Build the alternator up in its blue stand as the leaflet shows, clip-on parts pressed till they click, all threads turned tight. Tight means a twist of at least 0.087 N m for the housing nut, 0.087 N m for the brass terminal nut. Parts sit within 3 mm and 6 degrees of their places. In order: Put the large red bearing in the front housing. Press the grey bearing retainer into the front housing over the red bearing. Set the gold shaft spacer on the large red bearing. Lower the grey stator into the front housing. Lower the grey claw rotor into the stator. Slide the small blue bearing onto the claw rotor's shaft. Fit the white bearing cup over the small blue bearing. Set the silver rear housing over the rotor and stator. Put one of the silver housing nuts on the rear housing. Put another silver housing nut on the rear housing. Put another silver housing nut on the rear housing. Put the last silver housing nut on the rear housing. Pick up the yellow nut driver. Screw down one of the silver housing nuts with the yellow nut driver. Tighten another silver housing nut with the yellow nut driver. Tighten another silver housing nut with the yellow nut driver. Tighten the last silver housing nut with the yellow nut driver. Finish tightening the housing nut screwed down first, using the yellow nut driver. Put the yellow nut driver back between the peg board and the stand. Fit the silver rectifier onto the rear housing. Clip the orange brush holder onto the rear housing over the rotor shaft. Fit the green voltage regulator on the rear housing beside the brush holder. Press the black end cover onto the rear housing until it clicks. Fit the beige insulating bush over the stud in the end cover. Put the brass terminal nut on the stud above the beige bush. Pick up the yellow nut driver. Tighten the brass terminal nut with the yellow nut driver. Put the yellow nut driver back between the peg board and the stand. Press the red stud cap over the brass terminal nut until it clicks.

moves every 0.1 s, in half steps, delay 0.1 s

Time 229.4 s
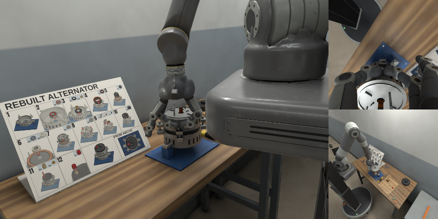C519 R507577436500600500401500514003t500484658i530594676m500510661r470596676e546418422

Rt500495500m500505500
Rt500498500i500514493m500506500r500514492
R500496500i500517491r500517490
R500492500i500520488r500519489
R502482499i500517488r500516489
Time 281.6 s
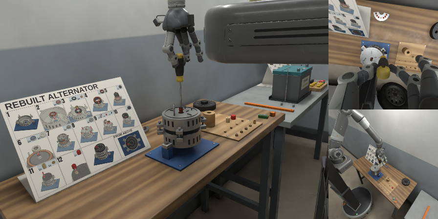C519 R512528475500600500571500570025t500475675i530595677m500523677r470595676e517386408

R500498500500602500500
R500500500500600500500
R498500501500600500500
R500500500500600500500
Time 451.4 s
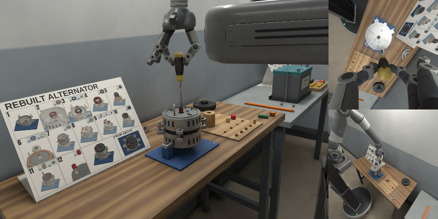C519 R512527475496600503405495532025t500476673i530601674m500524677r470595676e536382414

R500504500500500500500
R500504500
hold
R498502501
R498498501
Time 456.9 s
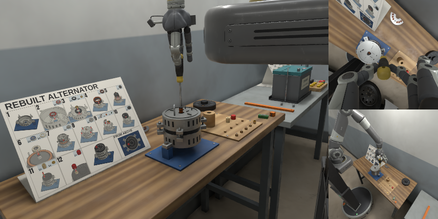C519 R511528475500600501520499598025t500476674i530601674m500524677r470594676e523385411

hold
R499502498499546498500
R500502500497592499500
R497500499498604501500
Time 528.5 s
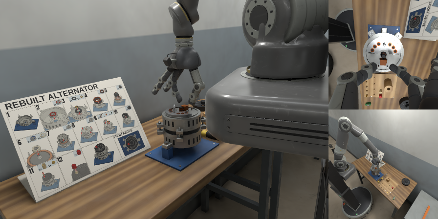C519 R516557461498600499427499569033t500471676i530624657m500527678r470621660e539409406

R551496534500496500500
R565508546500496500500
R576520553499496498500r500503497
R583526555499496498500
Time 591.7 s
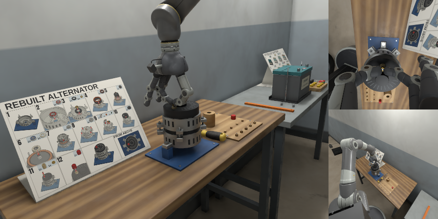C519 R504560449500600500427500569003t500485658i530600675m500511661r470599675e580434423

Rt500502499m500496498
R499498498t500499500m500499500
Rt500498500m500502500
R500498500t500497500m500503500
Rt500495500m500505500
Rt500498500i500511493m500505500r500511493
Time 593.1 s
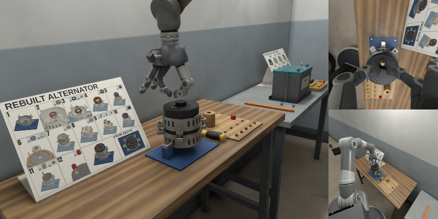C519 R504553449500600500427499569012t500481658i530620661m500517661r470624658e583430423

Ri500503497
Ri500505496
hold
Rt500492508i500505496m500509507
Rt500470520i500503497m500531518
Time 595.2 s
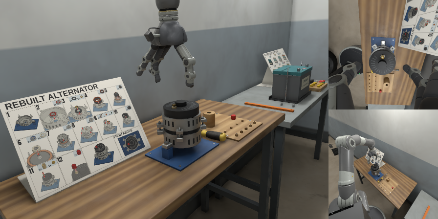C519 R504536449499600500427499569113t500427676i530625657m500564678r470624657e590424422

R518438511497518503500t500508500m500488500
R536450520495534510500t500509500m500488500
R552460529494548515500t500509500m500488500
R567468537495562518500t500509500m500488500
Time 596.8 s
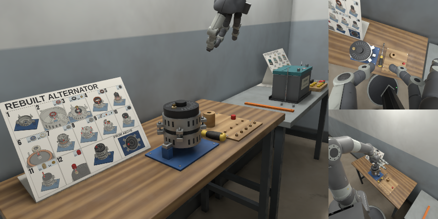C519 R545516473470590531557491581036t500466675i530623658m500525677r470623658e645400430

R508566504504510501500i500504497
R503572501
R500576500i500505496
R500576500i500501499e426518461
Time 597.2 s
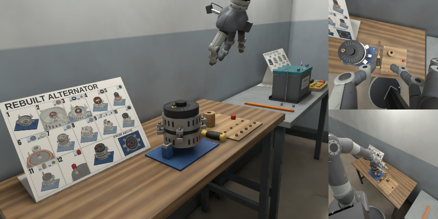C519 R546531474472589535563489577039t500467675i530624657m500530678r470625657e632402424

R500574500
R500574500i500499500
R502576499i500502498
R500576500i500504496
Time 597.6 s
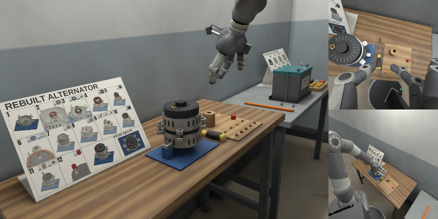C519 R547548474473589535563489577039t500467675i530621660m500530678r470625657e614409417

R500574500
R500574500
R500574500
R500576500
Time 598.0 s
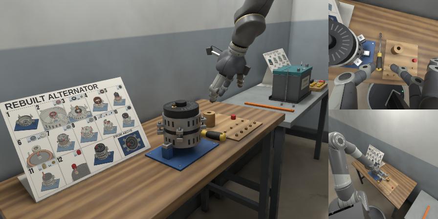C519 R546563474473589535563489577039t500467675i530622660m500530678r470625657e601416413

R500576500
R502572499
R502568499e444562484
R500558500e453558484
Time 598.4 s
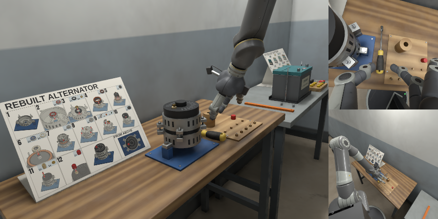C519 R546580474473589535563489577039t500467675i530622660m500530678r470625657e586430411

R499546498
R502532499
R503518501
R500506500
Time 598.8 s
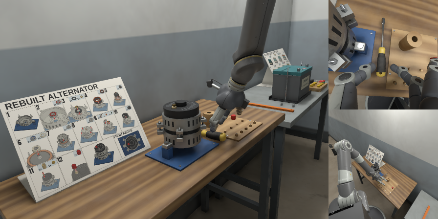C519 R547591474472589535563489577039t500467675i530622660m500530678r470625657e577440408

R500502500
hold
hold
R500508500
R500518500
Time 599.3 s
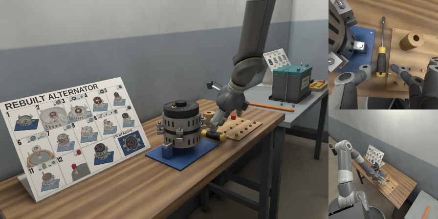C519 R546592474472589535563489577039t500467675i530622660m500530678r470625657e576441408

R497526499
R499528498
R503524501
R503516503
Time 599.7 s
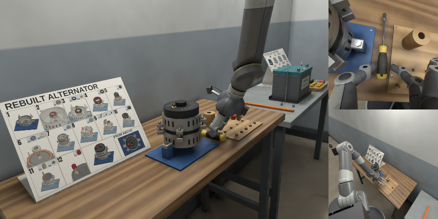C519 R546598474472589535563489577039t500467675i530622660m500530678r470625657e572447407

R504508505
R506504504
R503506503
R500508500
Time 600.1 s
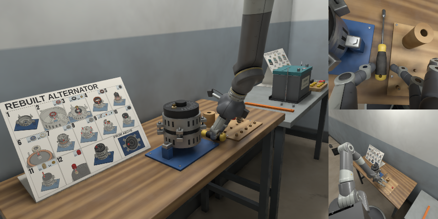C519 R547600474472589535563489577039t500467676i530622660m500530678r470625657e572449408

R499508498
R499504498
R497502499
hold
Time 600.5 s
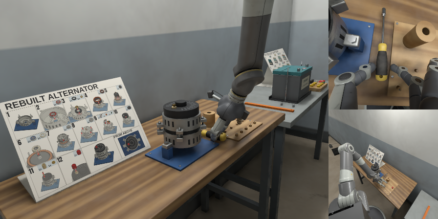C519 R547601474472589535563489577039t500467676i530622660m500530678r470625657e571450408

hold
R500502500t500508500i500503497m500492500
Rt500503500m500495499
Rt500512497i500500499m500480494r500495504
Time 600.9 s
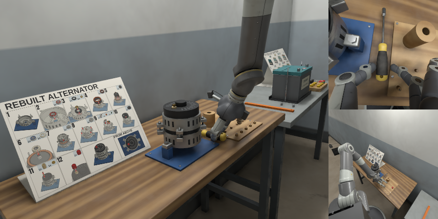C519 R547601475473589536563489577034t500471676i530621660m500528678r470625657e571450407

Rt500524491i500497502m500462483r500493506
Rt500532486i500494505m500454475r500493506
Rt500531486i500494504r500492506
Rt500531486i500496503m500456476r500492506
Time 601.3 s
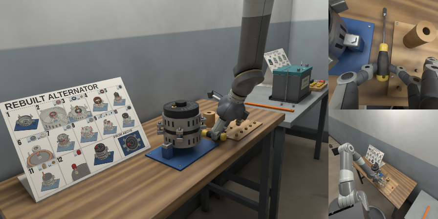C519 R547601474472589535563489577025t500474675i530614666m500523676r470618662e571450408

Ri500496503r500492506
Ri500493504r500492505
Ri500496503r500492505
Rr500492505
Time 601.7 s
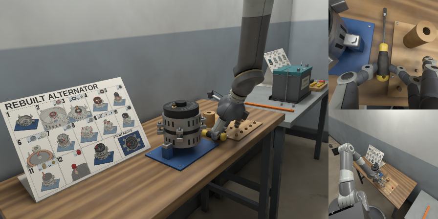C519 R547601474472589535563489577025t500474675i530607671m500523676r470607670e571450408

Ri500497502r500492505
R500496500i500500499r500493504
R500490500
R501482502497500499500
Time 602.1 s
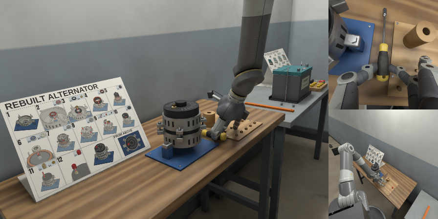C519 R547600474472589535563489577025t500474675i530603674m500523676r470599675e571449408

R502470506493500492500
R506458511487500485500
R506454513484500482500
R507458515486500483500
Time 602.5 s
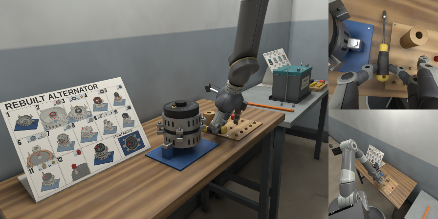C519 R548594475479593529562490578025t500474675i530602674m500523676r470598675e576439419

R504464513489500485500
R502468512489498487500
R504468511487500487500
R504462511486500483500
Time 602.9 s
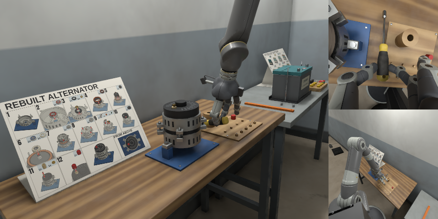C519 R549586478490597521561489579025t500474675i530602674m500523676r470598675e586428440

R502456512482500478500
R500452513480500477500e538492565
R499448509477504474500e522502549
R495444504471506469500e509512546
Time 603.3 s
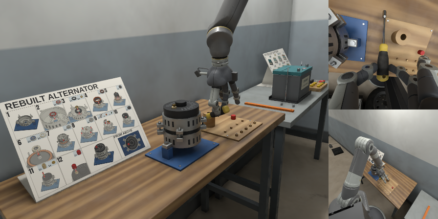C519 R550575481509599506560489580025t500474675i530602674m500523676r470598675e597424458

R495446504469512468500e497524541
R493452504469518470500e486534540
R494460502470522472500e479540540
R494464500470524472500e478546541
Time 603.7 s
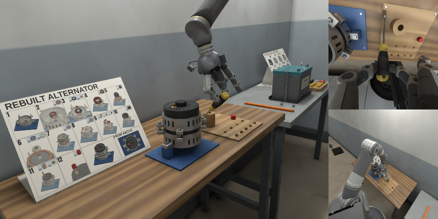C519 R550564481528595485566492575025t500474675i530602674m500523676r470598675e596428465

R494470500469524474500e476552543
R491474499467524477500e477556545
R490480495467526477500e478560547
R489486493466526480500
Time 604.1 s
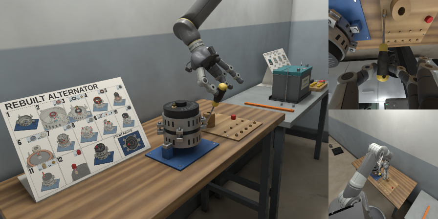C519 R548557480540582458577494563025t500474675i530602674m500523676r470598675e591438473

R488492489465524482500
R487498487465526482500
R487502487465524484500
R491504490467522488500
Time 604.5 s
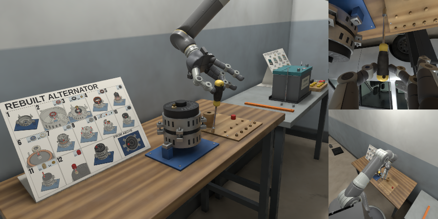C519 R546555478540562432588497548025t500474675i530602674m500523676r470598675e588452483

R493504492474518492500
R496502495484512495500
R498500494
hold
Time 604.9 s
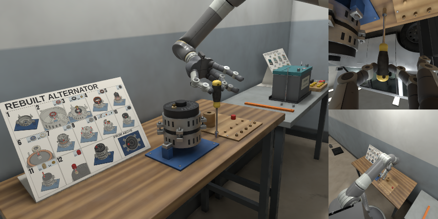C519 R544556476535548419592498539025t500474675i530602674m500523676r470598675e587463490

R500500500498500501500
hold
hold
hold
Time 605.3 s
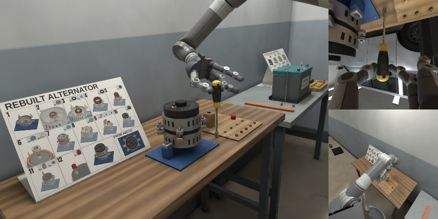C519 R544556476535547419592499539025t500474675i530602674m500523676r470598675e587464490

R502502499
R502508499
R500512500
R500510500
R500508500
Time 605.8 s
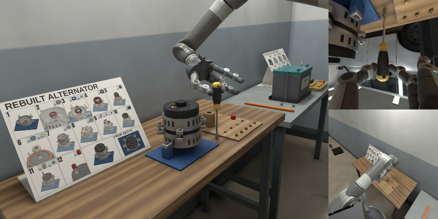C519 R544558476535547419592499539025t500474675i530602674m500523676r470598675e587465491

R500506500
hold
R502502499502500499500
hold
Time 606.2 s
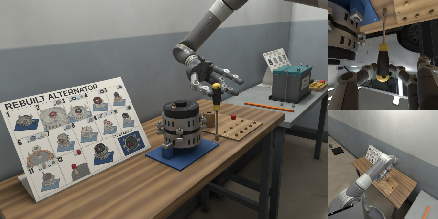C519 R544558476534547419592499538025t500474675i530602674m500523676r470598675e587466491

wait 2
Rt500516494i500503498m500476491r500499500
Rt500499500i500501500m500499500r500500501
Rt500498500m500501500r500501500
Rt500497500m500502500
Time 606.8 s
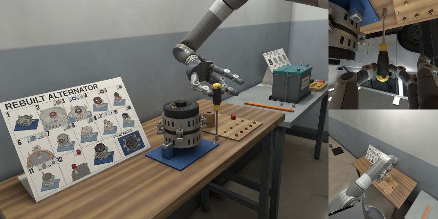C519 R544558476534547419592499538028t500473675i530602674m500524677r470599675e587465490

Rt500497500m500503500
Rt500492500i500507496m500508500r500507495
Rt500492501i500513491m500509501r500512493
Ri500515489r500514491
